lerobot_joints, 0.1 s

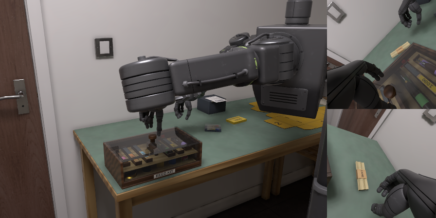R joints 87 43 -114 125 31 -73 100, 464 -118 100, 3 -1 -100, 100 0 3, 24, tips 13 21 105, 18 57 106, 3 57 105, -10 57 102, -23 59 92. L joints 84 62 -102 132 45 -53 53, 438 148 140, 3 1 -100, -85 52 -2, 60, tips 13 -3 105, 20 -76 105, 6 -76 105, -8 -34 56, -18 -33 50. Torso joints 767. Base. Camera -54 900 500, 49 -82 -31, -86 -52 0
{"right_j1.pos": 87.2, "right_j2.pos": 42.5, "right_j3.pos": -114.2, "right_j4.pos": 125.4, "right_j5.pos": 31.3, "right_j6.pos": -73.1, "right_j7.pos": 99.6, "right_grip.pos": 29, "right_thumb_x.pos": 12.5, "right_thumb_y.pos": 21.1, "right_thumb_z.pos": 104.5, "right_index_x.pos": 18.0, "right_index_y.pos": 57.3, "right_index_z.pos": 105.6, "right_middle_x.pos": 2.8, "right_middle_y.pos": 57.3, "right_middle_z.pos": 104.9, "right_ring_x.pos": -10.4, "right_ring_y.pos": 57.4, "right_ring_z.pos": 101.7, "right_little_x.pos": -23.4, "right_little_y.pos": 58.9, "right_little_z.pos": 92.1, "left_j1.pos": 83.9, "left_j2.pos": 61.9, "left_j3.pos": -102.4, "left_j4.pos": 131.9, "left_j5.pos": 44.7, "left_j6.pos": -53.1, "left_j7.pos": 52.8, "left_grip.pos": 75, "left_thumb_x.pos": 12.7, "left_thumb_y.pos": -2.7, "left_thumb_z.pos": 104.7, "left_index_x.pos": 19.6, "left_index_y.pos": -75.8, "left_index_z.pos": 105.3, "left_middle_x.pos": 5.7, "left_middle_y.pos": -75.5, "left_middle_z.pos": 105.5, "left_ring_x.pos": -8.5, "left_ring_y.pos": -33.9, "left_ring_z.pos": 55.5, "left_little_x.pos": -17.6, "left_little_y.pos": -33.1, "left_little_z.pos": 50.1, "t1.pos": 767.2, "forward.pos": 0.0, "left.pos": 0.0, "turn_left.pos": 0.0}

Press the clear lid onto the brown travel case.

{"right_j1.pos": 87.2, "right_j2.pos": 42.5, "right_j3.pos": -114.2, "right_j4.pos": 125.4, "right_j5.pos": 31.3, "right_j6.pos": -73.1, "right_j7.pos": 99.6, "right_grip.pos": 29, "right_thumb_x.pos": 12.9, "right_thumb_y.pos": 20.8, "right_thumb_z.pos": 104.7, "right_index_x.pos": 17.9, "right_index_y.pos": 57.5, "right_index_z.pos": 104.9, "right_middle_x.pos": 2.8, "right_middle_y.pos": 57.4, "right_middle_z.pos": 104.9, "right_ring_x.pos": -10.4, "right_ring_y.pos": 57.5, "right_ring_z.pos": 101.6, "right_little_x.pos": -23.5, "right_little_y.pos": 59.0, "right_little_z.pos": 92.1, "left_j1.pos": 89.1, "left_j2.pos": 65.0, "left_j3.pos": -99.2, "left_j4.pos": 138.6, "left_j5.pos": 51.9, "left_j6.pos": -58.5, "left_j7.pos": 52.1, "left_grip.pos": 75, "left_thumb_x.pos": 12.8, "left_thumb_y.pos": -2.8, "left_thumb_z.pos": 104.7, "left_index_x.pos": 19.6, "left_index_y.pos": -76.0, "left_index_z.pos": 105.3, "left_middle_x.pos": 5.7, "left_middle_y.pos": -75.7, "left_middle_z.pos": 105.5, "left_ring_x.pos": -8.5, "left_ring_y.pos": -34.1, "left_ring_z.pos": 54.8, "left_little_x.pos": -17.3, "left_little_y.pos": -33.1, "left_little_z.pos": 50.2, "t1.pos": 767.2, "forward.pos": 0.0, "left.pos": 0.0, "turn_left.pos": 0.0}
